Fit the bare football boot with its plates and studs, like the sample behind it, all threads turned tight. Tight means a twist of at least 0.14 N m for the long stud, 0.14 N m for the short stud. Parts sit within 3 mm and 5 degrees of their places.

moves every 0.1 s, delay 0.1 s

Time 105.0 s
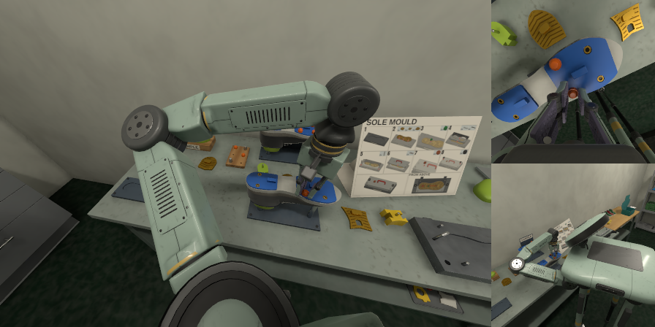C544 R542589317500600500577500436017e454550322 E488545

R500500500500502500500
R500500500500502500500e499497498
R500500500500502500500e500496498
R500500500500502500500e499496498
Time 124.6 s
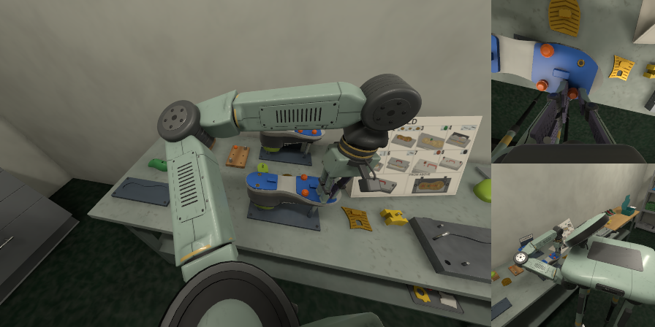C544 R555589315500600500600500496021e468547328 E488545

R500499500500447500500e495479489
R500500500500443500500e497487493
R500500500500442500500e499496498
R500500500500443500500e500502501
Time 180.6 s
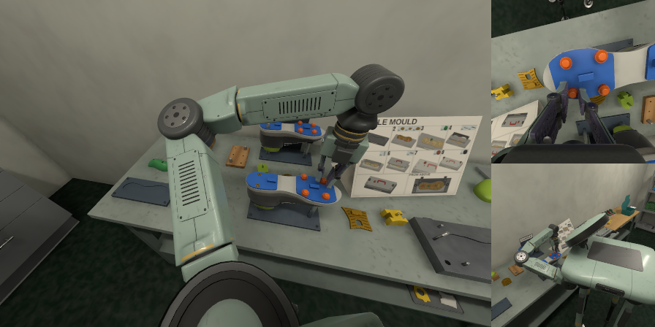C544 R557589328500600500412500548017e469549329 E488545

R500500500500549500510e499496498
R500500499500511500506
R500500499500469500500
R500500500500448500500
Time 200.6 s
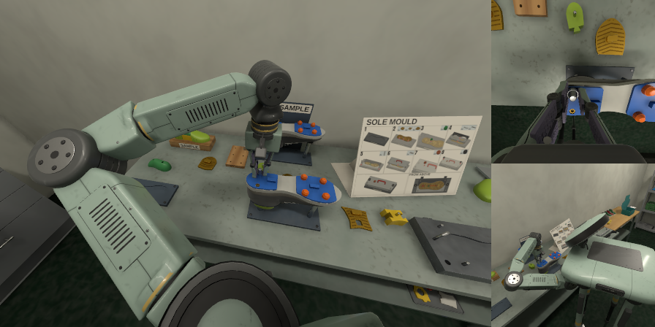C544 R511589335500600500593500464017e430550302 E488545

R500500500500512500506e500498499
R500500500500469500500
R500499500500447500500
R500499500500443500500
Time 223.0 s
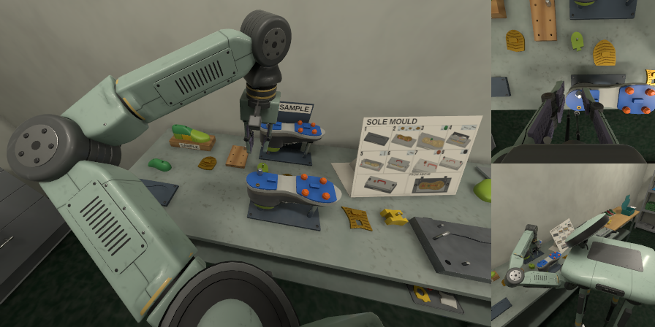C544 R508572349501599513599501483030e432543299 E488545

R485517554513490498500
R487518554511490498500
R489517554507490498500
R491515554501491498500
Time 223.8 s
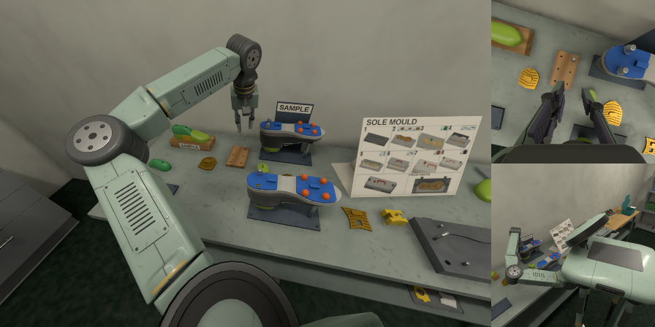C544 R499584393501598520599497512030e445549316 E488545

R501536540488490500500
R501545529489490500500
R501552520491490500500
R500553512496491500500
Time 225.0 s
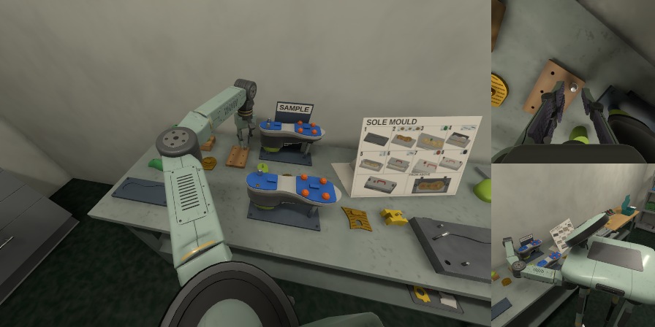C544 R499621411500600500592500538030e460567330 E488545

R500508500
R500515500
R500517500
R500512500
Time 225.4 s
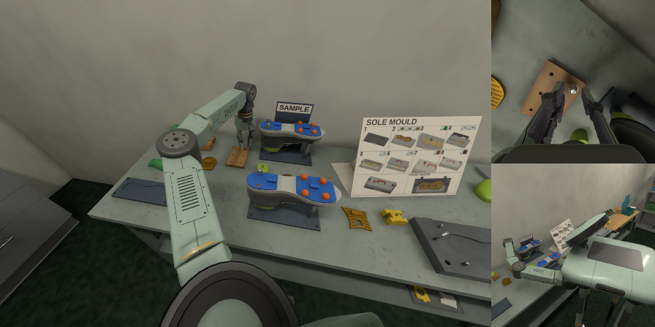C544 R499624411500600500592500538030e459569330 E488545

R500508500
R500504500
hold
R500500500500500500470
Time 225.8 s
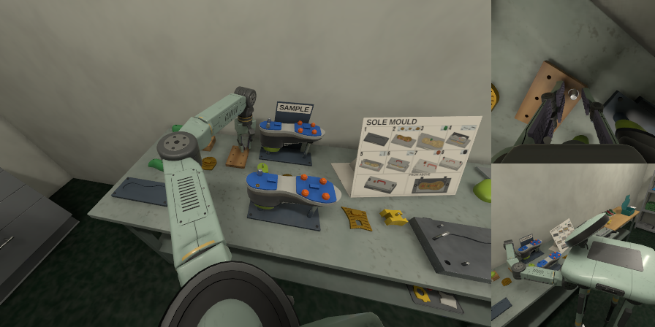C544 R499628411500600500592500538030e459570330 E488545

hold
hold
hold
hold
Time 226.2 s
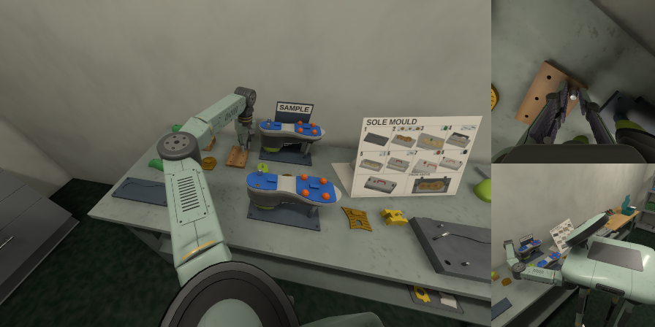C544 R499628411500600500592500538017e459570330 E488545

hold
hold
hold
R501482500
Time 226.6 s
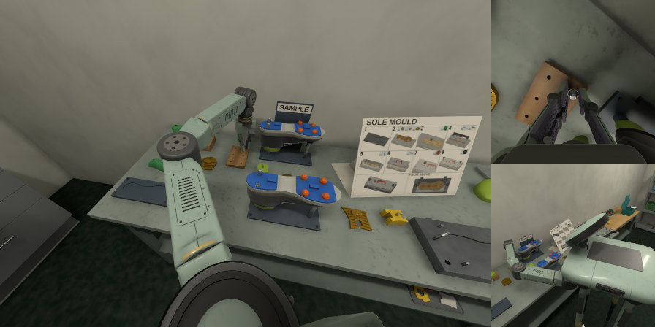C544 R499628411500600500592500538017e459570330 E488545

R501463500501499500500
R500450500506491499500
R499448499512482499500
R500447495514477497500
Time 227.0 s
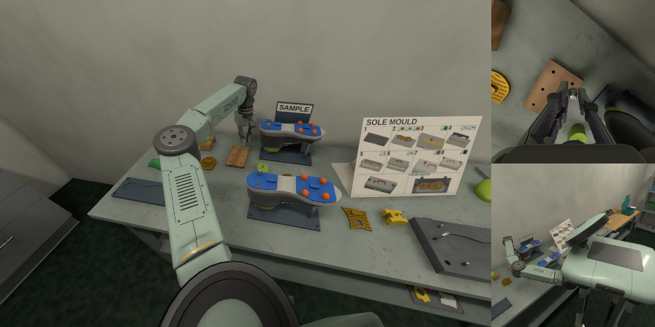C544 R499615411500600504590498543017e458564329 E488545

R501447489514474496500
R501451480514472494500
R502456471513472492500e470480471
R502465462508473491500
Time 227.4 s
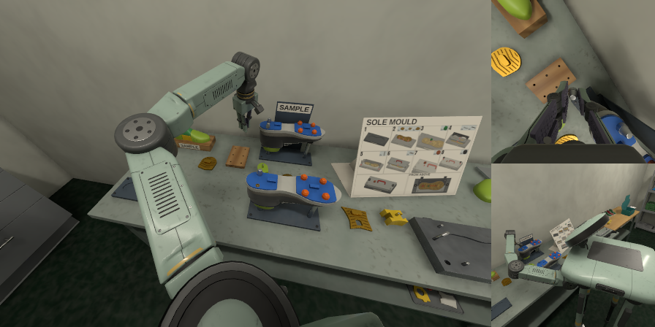C544 R500591404500596528564479574017e444550316 E488545

R503475456502474491500
R504483451499474491500
R504489447498473490500
R504494446497473490500e481499479
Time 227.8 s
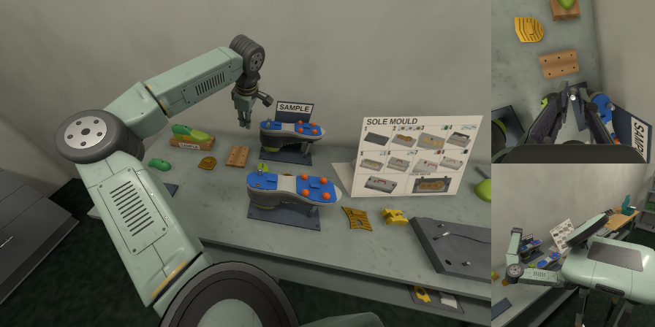C544 R501581388500594533534469589017e438545307 E488545

R504497447496473490500e482507484
R504498446496473491500e484503482
R503497446496474491500
R503496446494473492500
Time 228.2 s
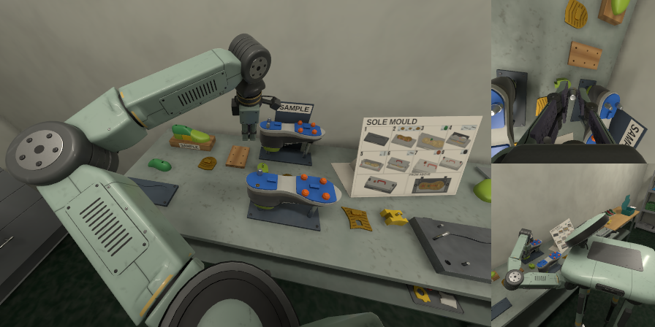C544 R503579362501595531488469594017e428544295 E488545

R504496445490472492500
R504497445488473493500
R504497446486473495500
R504498448486473497500e499492491
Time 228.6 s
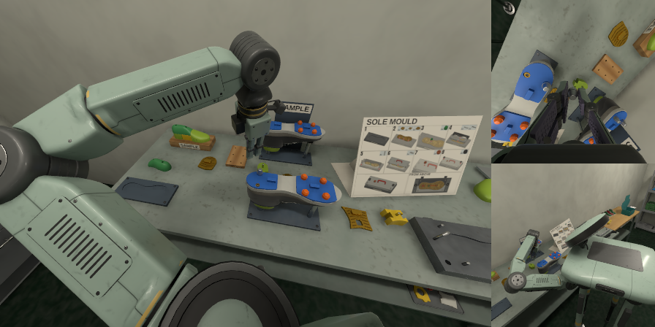C544 R505577339501598520449484584017e426537286 E488545

R504501453486475498500e498500498
R502508468489481499500e498501498
R501512482491486499500
R501509492495492499500
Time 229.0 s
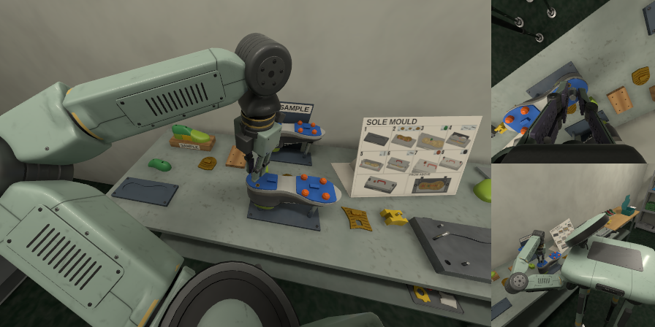C544 R506579322500600504424497565017e426537284 E488545

R501504497498496500500
R500501499499499500500
hold
R500500501
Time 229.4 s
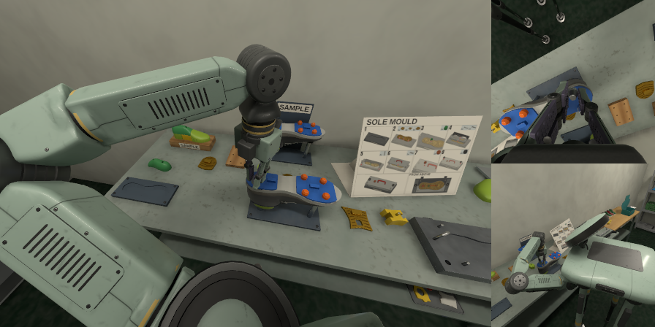C544 R507581321500600500420500561017e426537284 E488545

hold
R501501501
R504506505
R507512509e504509516
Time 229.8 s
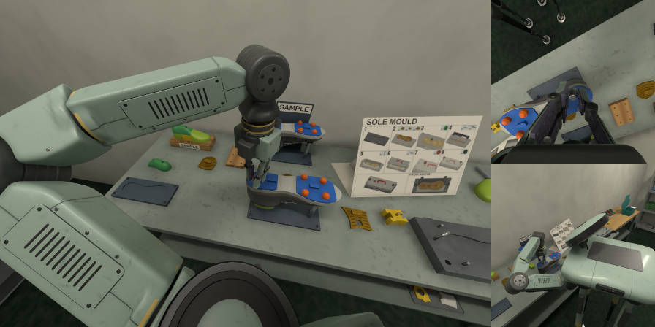C544 R507581321500600500420500561017e426537285 E488545

R507514509e503515520
R505513507e501515516
R502510503e500509508
R500507501e499505502
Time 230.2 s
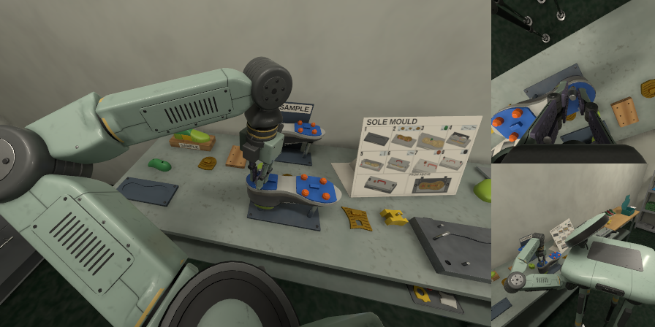C544 R509587325500600500421500561017e427542292 E488545

R500504500e500502501
R500503500500503500500e500504502
R500502500500522500500e500509506
R500502500500544500500
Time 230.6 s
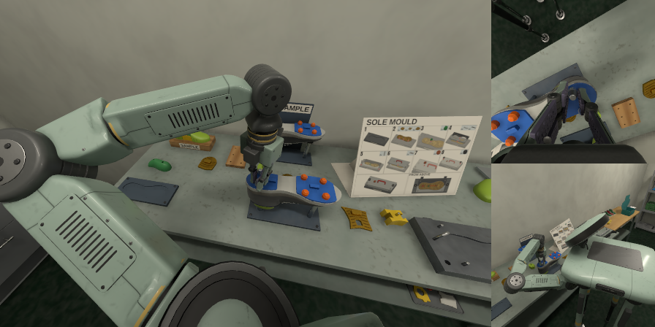C544 R509588325500600500421500562017e427543292 E488545

R500502500500555500500e501520514
R500502500500558500500e501507505
R501502500500559500500e500505503
R501502500500558500500e501505504
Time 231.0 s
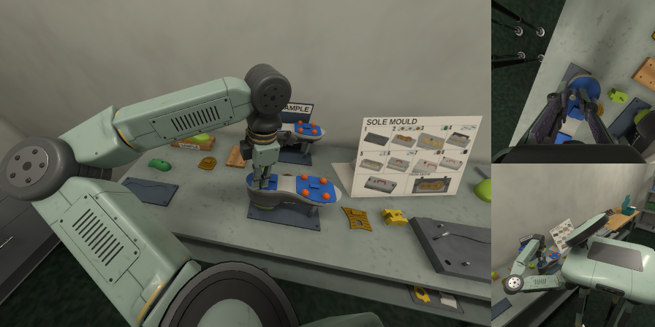C544 R509589325500600500491500600017e427549296 E488545

R500502500500558500500e500502501
R500502500500558500500e500499499
R500502500500559500500e500501500
R500502500500559500500e500501500
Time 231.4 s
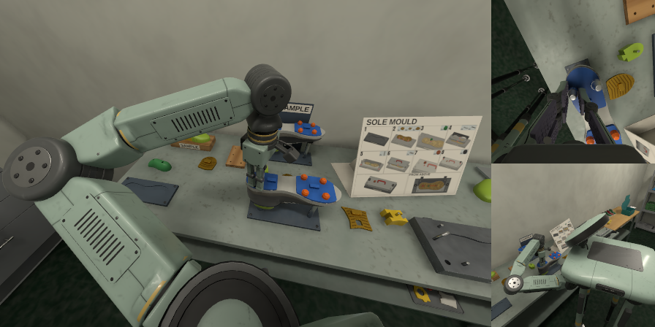C544 R509589325500600500568500573017e427550297 E488545

R501502500500558500500e500498499
R501502500500558500500e500498499
R500502500500558500500e501501501
R500502500500558500500e500502501
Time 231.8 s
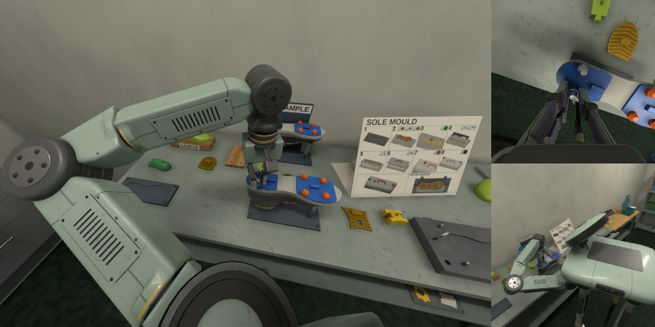C544 R510589325500600500600500497017e427550297 E488545

R500502500500557500500e500499499
R500502500500553500500e501505503
R500500500500535500500
R501497500500514500500
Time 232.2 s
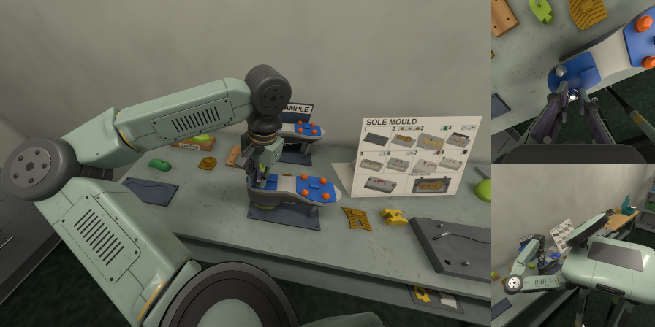C544 R509589325500600500575500433017e427550297 E488545

hold
hold
R500500500
hold
hold
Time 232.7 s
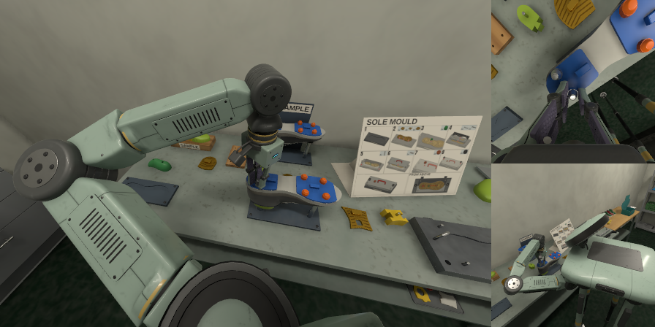C544 R509589325500600500566500425017e427552298 E488545

hold
R500498500500477500510
R501497500500454500506
R500498500500443500500e501464476
R500500500500443500500e501478485
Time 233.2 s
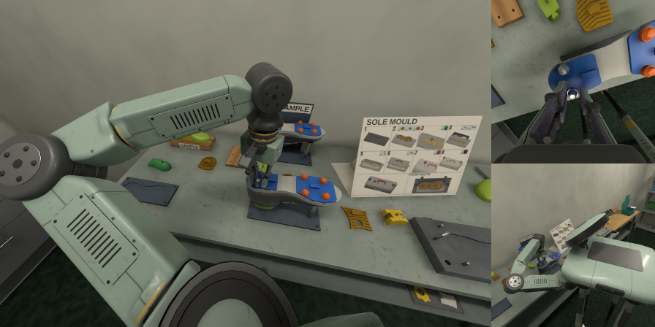C544 R510588325500600500595500469023e427543292 E488545

R500501500500443500500e500493495
R500501501500443500500e500499499
R499501501500443500500e500498497
R500501500500443500500e499500499
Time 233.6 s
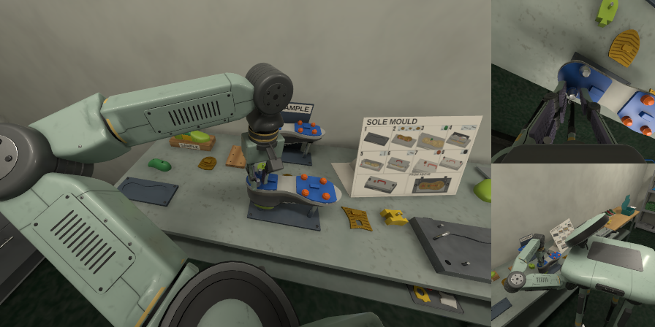C544 R510588325500600500587500549023e427540290 E488545

R500501500500443500500e499501500
R500501500500444500500e500499499
R500501500501443500500e499502500
R500501500501443500500e499504502
